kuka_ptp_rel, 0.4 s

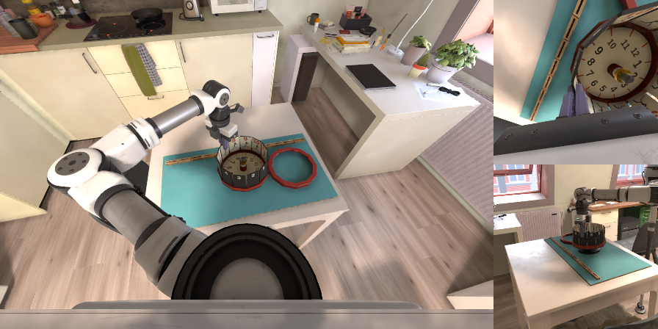R joints -64 90 91 106 90 88 -6, 719 88 888, 0 0 -100, -59 -81 0, 3. Torso joints 639. Base. Head 0 54. Camera 241 0 1421, 59 0 -81, 0 -100 0

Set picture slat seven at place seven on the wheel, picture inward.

PTP_REL {A1 -0.19, A2 -1.22, A3 -0.44, A4 0.31, A5 1.29, A6 0.61, A7 -0.09}
GRIP(17.5)
SET_torso({t1 8.6})
